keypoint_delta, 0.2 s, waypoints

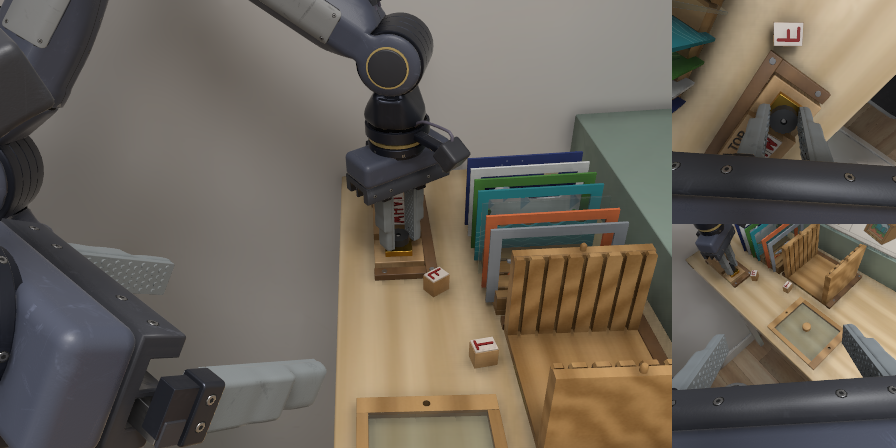R -79 219 234, 51 62 59, 74 4 -67, 110. L 42 447 616, 0 100 0, -87 0 -49, 26. Camera 488, -4 57 82, 100 8 0

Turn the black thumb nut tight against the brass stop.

R500500500500500500500500500 L499500500522500516480500483
